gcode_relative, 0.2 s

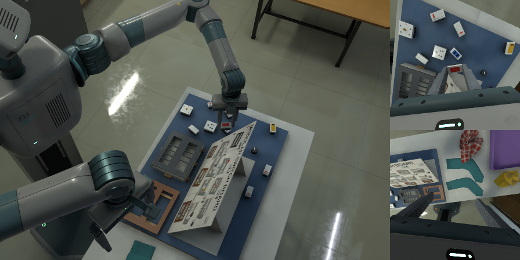R 595 -78 1279, 0 0 -100, 0 -100 0, 128. L 460 527 922, 1 0 -100, 71 71 1, 44. Base. Camera 892 -219 2133, -35 44 -83, 76 65 3

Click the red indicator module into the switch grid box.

T2 G91 G1 X-17.7 Y-39.7 Z-0.2 A0.1 B0.0 C-10.6 S32.1
